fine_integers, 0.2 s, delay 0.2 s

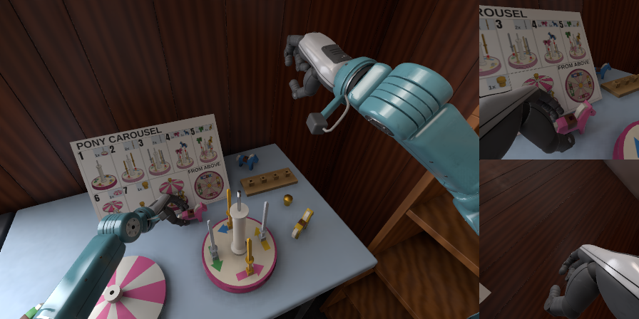R 507 -285 475, 78 0 -62, 62 0 78, 14, tips 17 26 106, 17 68 108, 6 44 74. L 580 -25 48, -6 -60 -79, -100 9 0, 42, tips 15 -18 124, 21 -75 126, 4 -76 125. Base. Head -22 41. Camera 137 -31 638, 70 -28 -66, -37 -93 0
50705,-28550,47472,16857,16837,8109,1448,1747,2619,10600,1725,6757,10790,625,4377,7377,58027,-2475,4819,17503,-19177,5917,4231,1501,-1812,12406,2106,-7527,12563,425,-7560,12513,0,0,0,-3822,7221

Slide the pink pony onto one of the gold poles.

50705,-28558,47459,16858,16839,8107,1403,1783,2591,10598,1736,6707,10799,599,4354,7333,58021,-2454,4821,17508,-19174,5912,2883,1510,-2474,12408,2104,-6637,12568,427,-6827,12516,1,-6,0,-3813,7227
